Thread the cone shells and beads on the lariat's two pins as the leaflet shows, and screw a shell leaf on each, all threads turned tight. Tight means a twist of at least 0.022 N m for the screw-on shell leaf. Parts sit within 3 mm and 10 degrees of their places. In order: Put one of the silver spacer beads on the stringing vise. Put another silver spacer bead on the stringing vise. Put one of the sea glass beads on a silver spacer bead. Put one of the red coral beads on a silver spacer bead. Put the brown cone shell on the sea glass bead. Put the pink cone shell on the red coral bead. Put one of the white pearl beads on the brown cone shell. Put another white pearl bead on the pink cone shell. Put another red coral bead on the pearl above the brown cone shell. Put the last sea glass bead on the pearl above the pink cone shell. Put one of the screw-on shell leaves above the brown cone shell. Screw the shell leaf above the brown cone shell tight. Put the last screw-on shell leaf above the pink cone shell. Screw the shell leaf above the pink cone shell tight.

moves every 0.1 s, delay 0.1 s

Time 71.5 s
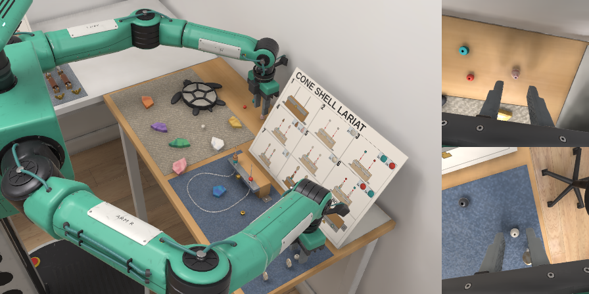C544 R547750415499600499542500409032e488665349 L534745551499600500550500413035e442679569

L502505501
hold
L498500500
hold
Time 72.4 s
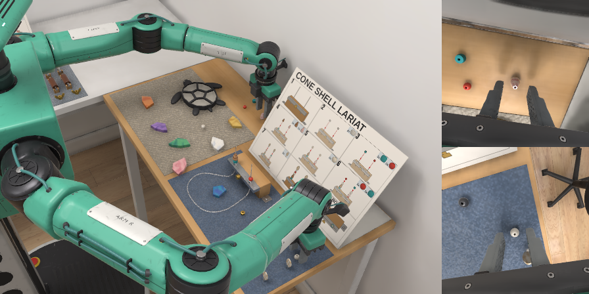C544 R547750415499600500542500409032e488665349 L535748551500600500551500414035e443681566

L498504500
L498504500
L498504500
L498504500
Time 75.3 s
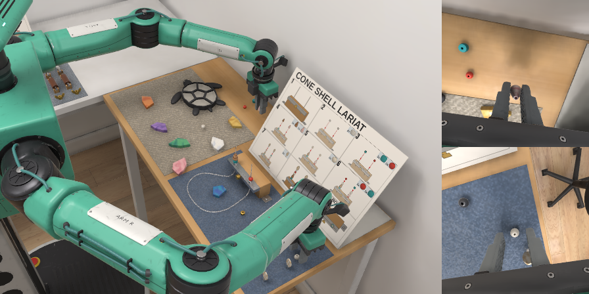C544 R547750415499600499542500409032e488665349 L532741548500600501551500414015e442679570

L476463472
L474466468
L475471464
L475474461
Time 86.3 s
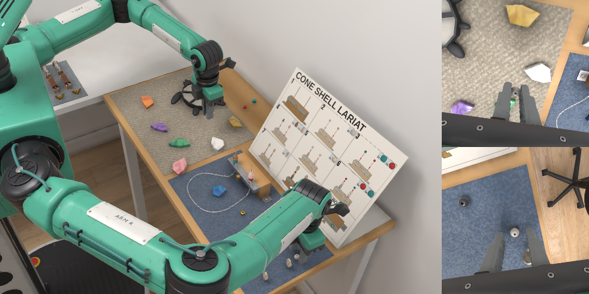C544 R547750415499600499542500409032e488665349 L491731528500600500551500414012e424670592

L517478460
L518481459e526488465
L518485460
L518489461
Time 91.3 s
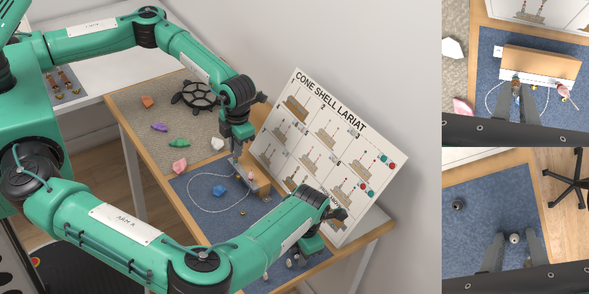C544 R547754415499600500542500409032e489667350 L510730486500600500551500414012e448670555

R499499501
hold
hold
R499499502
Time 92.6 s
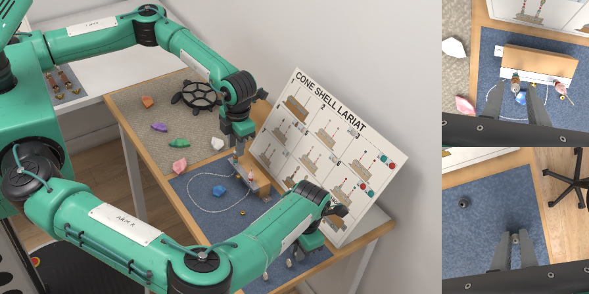C544 R547750416499600500543500410013e488666349 L511726487500600500551500414031e448668555

R490460517500498500500 L502479531
R486461525e504484510 L504491544
R483465532499498501500 L506499551
R481469535 L505504551
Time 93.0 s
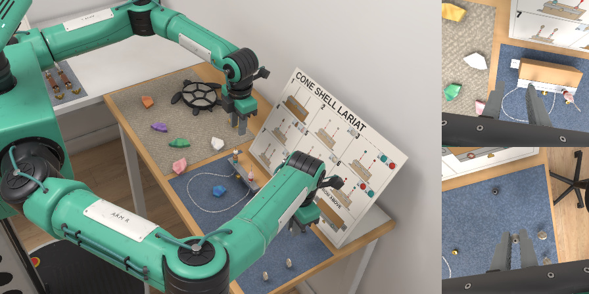C544 R543733424500600500545500411013e488661350 L513719502500600500551500414031e444664563

R479474537500498500500 L505507551
R478477539 L505509550
R478481541500499500500e511486526 L505511549
R477484542500498500500e511486529 L505513549
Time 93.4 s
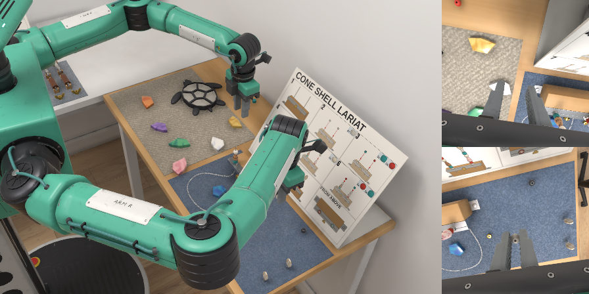C544 R534722441500600499547499412013e492655358 L516723525500600500551500414031e438667574

R478488540e510489528 L505514549
R479491538501498500500e510492529 L504516548
R481495533 L504519546
R484499528 L505522545
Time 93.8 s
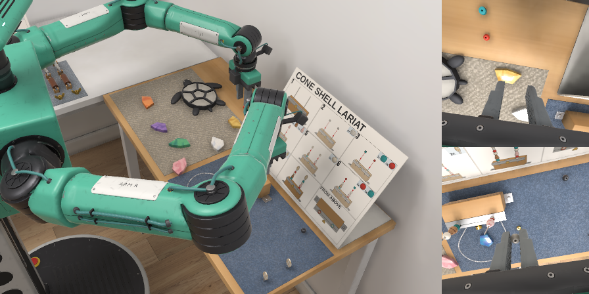C544 R525718459500600499550499413013e496649370 L518731546499600500551500414031e433671582

R488503522500499500500 L504525541
R491505517 L503527535
R494506509 L502526524
R497505503 L501523514
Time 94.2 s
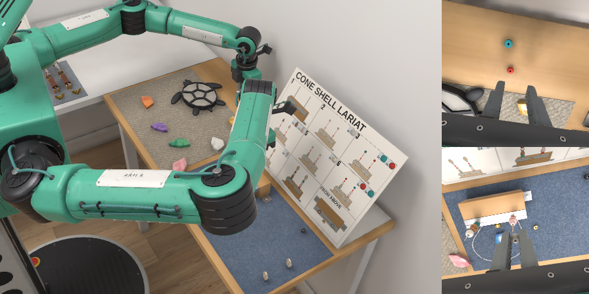C544 R521720468500600499550499414013e499649378 L520743563499600500551500414031e431677585

R498502500 L500516506
L499510502
R499499500 L499504500
L499501500
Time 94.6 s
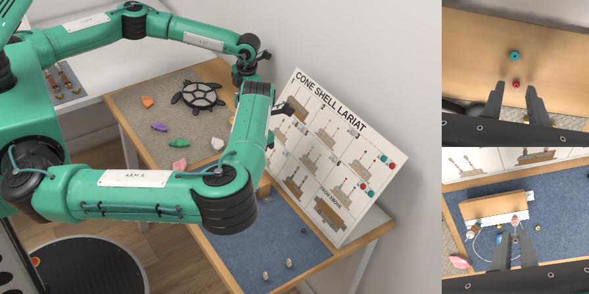C544 R520721468500600499550500414013e499649379 L521749566500600500551500414031e430681585

hold
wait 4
L498499499
hold
hold
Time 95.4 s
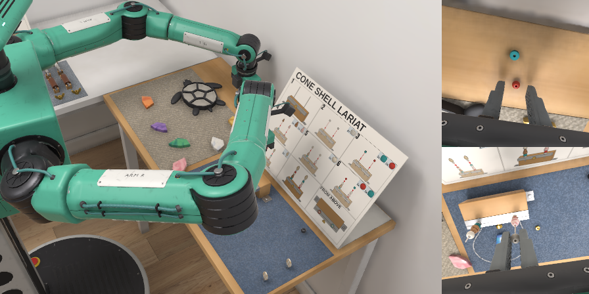C544 R520721468500600499550500414013e499649379 L521750566500600500551500414031e430681585

hold
R499500500
R499501500
R499502500
R499502500
R499502500
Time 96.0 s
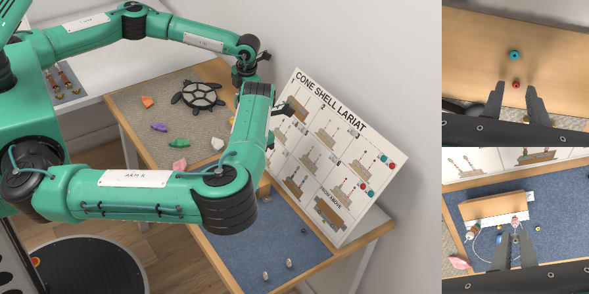C544 R520722468500600499550500414013e499650379 L521750566500600500551500414031e430681585

R499502500
R498503500
R498503500
R499503500
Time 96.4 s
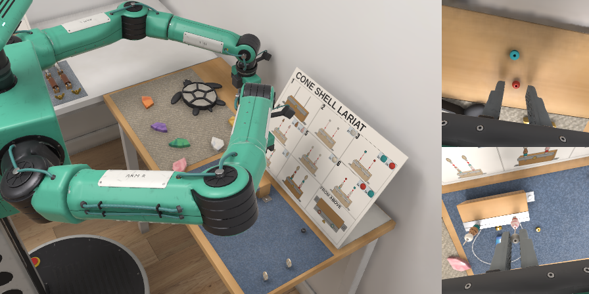C544 R520723468500600499550500414013e500650379 L521750566500600500551500414031e430681585

R499503500
R499502500
L499499500
hold
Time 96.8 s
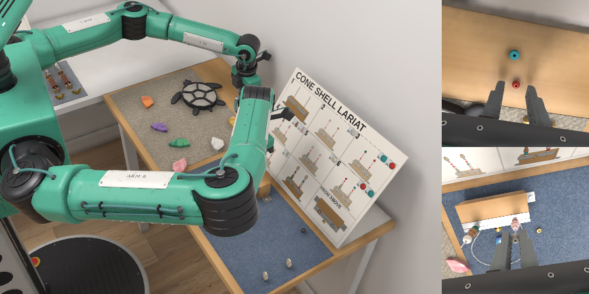C544 R520725468500600500550500414013e500651379 L521750566500600500551500414031e430681585

hold
R499502500
R499506500e501501503
R499510500e502504504
R499511500e502506503
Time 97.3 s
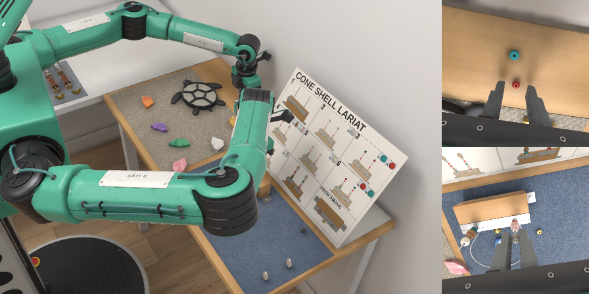C544 R520727468500600499550500414013e500651380 L521750566500600500551500414031e430681585

R499510500e502505503
R499506500
hold
hold
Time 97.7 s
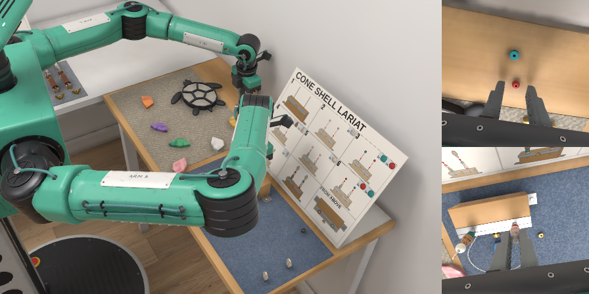C544 R520731468500600499550500414013e500653380 L521750566500600500551500414031e430681585

hold
L499501500
L499503499
L499504499
L499504500
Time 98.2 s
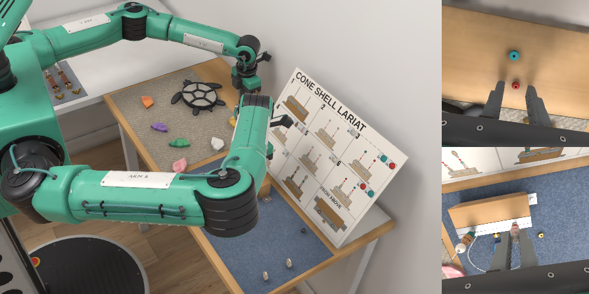C544 R520731468500600499550500414013e500653380 L521751565500600500551500414031e431682585

L499504500
L499503500
L499503500
L499504500
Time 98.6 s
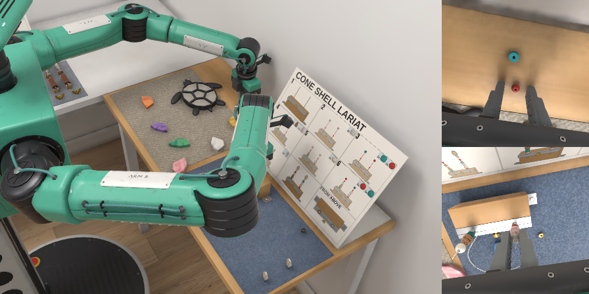C544 R520731468500600499550500414013e500653380 L521753566500600500551500414031e431683585

L499504500
L499504500
L499504500
R499499500 L499499500
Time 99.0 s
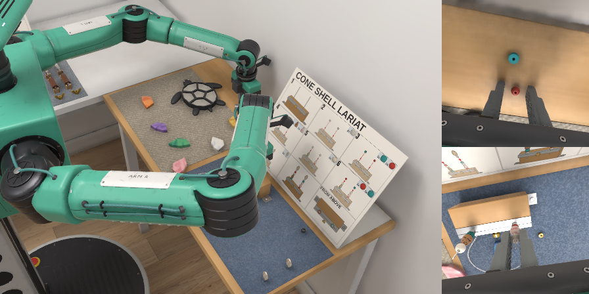C544 R520731468500600500550500414013e500653380 L521754566500600500551500414031e431684584

hold
hold
hold
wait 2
R499499500500500500540 L498499500500500500469
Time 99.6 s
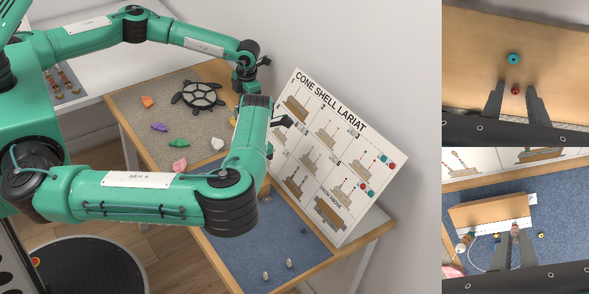C544 R520731468500600499550500414013e500653380 L521754566500600500551500414031e431684584

R499499500500500500540
R499499500500500500531 L499499500
hold
hold
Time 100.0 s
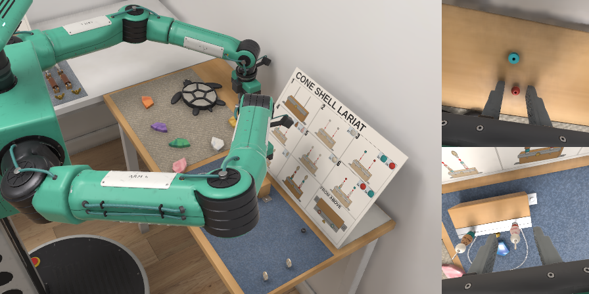C544 R520731468500600500550500414053e500653380 L521754566500600500551500414031e431684584

hold
hold
hold
hold
R499493500 L499493500
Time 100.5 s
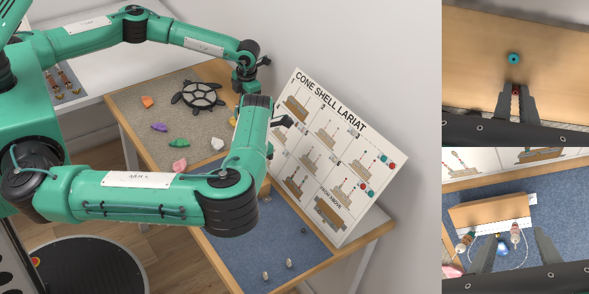C544 R520731468500600500550500414054e500653380 L521754566499600500551500414011e431684584

R499486499 L498486498
R499477494 L497474493500500499500
R499471486 L497464487
R501477470 L496460476
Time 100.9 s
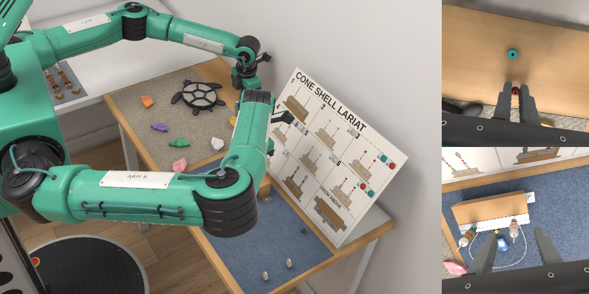C544 R520725467500600499550500414054e499651378 L521748564500600500551500414011e430681585

R503488455e486500462 L495462465
R504497448e483505457 L494467458
R504502448e482510458 L493472456
R503507448e481513461 L493477454
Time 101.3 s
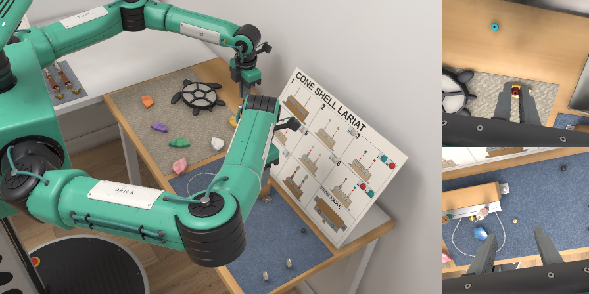C544 R522719450500600500550500414054e493651362 L519732550501600501551500414011e432673584

R503509449 L493480453
R503511450 L493482451
R504514449 L492484450
R503517451 L492487450
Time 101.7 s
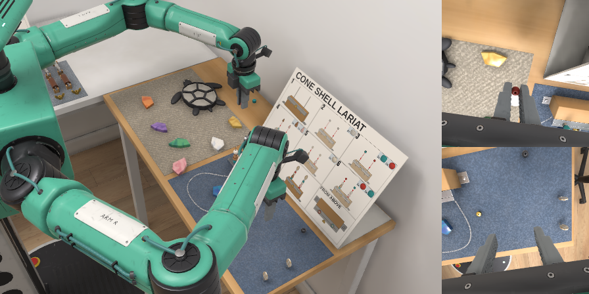C544 R524723427500600500550500414054e482658343 L516723529500600501551500414011e437668577

R503520453 L492489449
R503524458e480513479 L493492451
R502528464 L493494453
R501528478 L493497459
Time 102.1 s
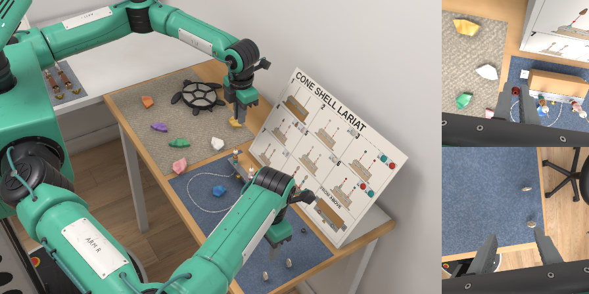C544 R525733405500600500550500414054e471666330 L513718506500600501551500414011e443665567

R500527490 L494499464
R499519498 L495502472
R499512500 L496505479
R499505501 L497506488
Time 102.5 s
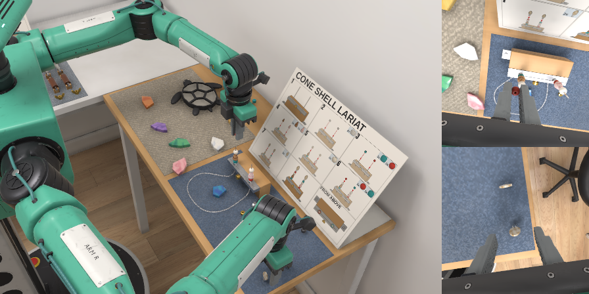C544 R526745399500600500551500414054e469669328 L511718490500600501551500414011e447665557

L498505494
L498503499
hold
L499499501
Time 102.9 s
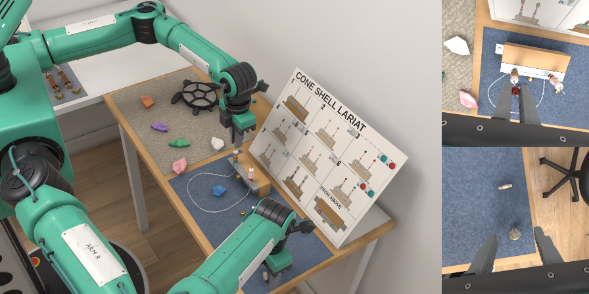C544 R526746399500600499550500414054e469669328 L511721486500600500551500414011e448666555

hold
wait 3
R498498501 L499499502
hold
hold
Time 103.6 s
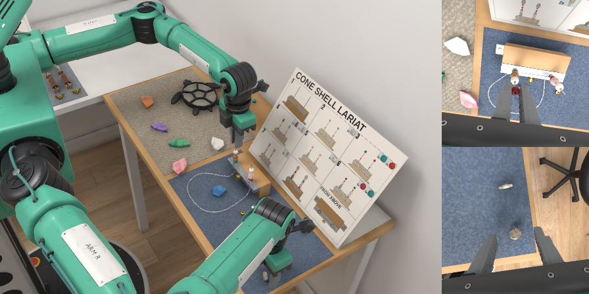C544 R526746399500600499550500414054e469669328 L511721487500600500551500414011e448666555

hold
L498500500
L498502500
L498504500
L498504500
L498504500
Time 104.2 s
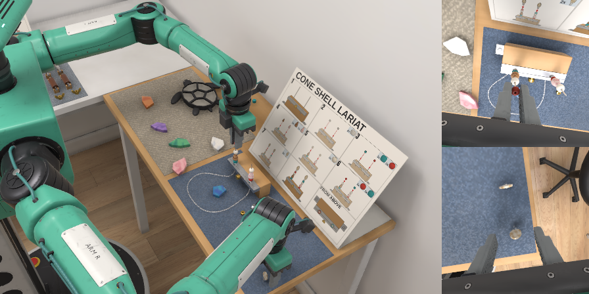C544 R526746399500600499550500414054e469669328 L511722486500600500551500414011e448667555

L498504501
L499504501
L499504500
L499504500
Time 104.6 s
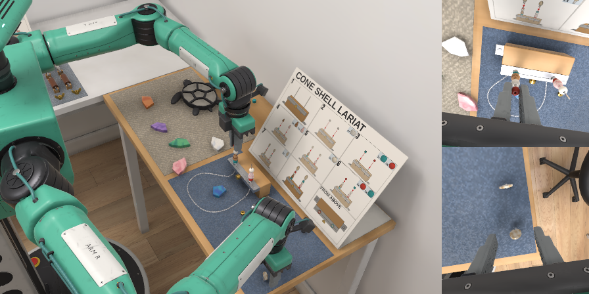C544 R526746399500600499550500414054e469669328 L511724487500600500551500414011e448668556

L498504500
L498504500
L499504501
L499503501
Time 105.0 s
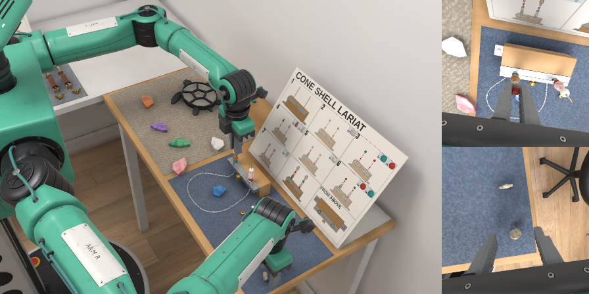C544 R526746399500600499550500414054e469669328 L510727486500600500551500414011e448669555

hold
hold
L499500500500500500520
hold
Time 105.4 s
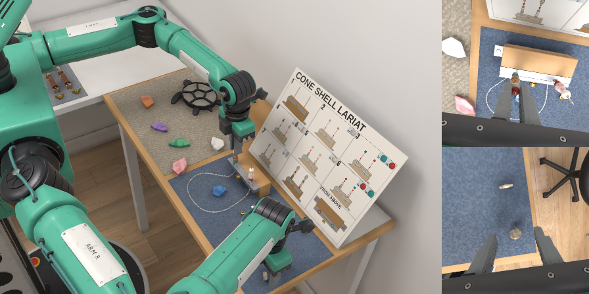C544 R526746399500600499550500414054e469669328 L511727486500600500551500414011e448669555

hold
L498499501
L498496501
L498490501
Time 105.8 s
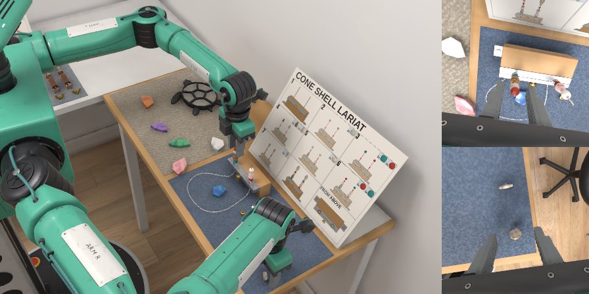C544 R526746399500600499550500414054e469669328 L511728486500600500551500414031e448670555

L500484506
L502480518
L505481531
L508487541
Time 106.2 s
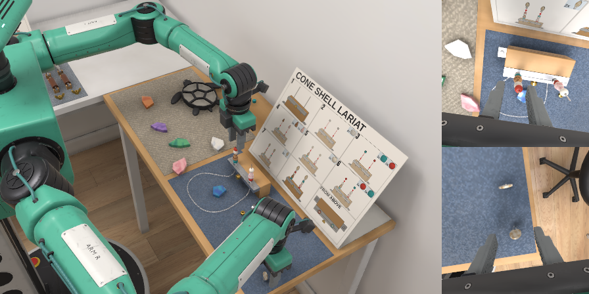C544 R526746399500600500550500414054e469669328 L511722490500600500551500414031e447667558

R499499501 L509494548
L509498550
L509501549
L509504548
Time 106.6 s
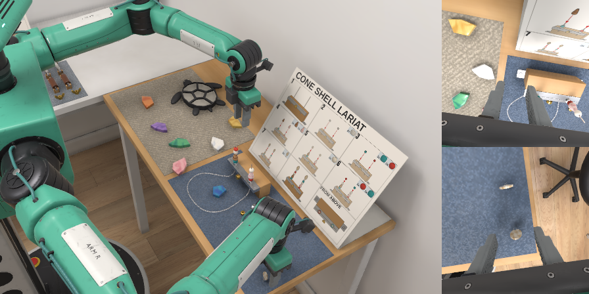C544 R526746399500600499550500414054e469669328 L516719510500600500551500414031e442666568

L509506549
L509507549500500500500
L509508548
L509510547
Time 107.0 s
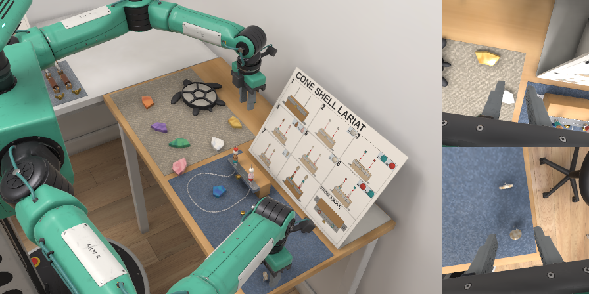C544 R526746399500600499550500414054e469669328 L520721532500600500551500414031e438668575

L509513547
L508516547
L508518545
L508521543
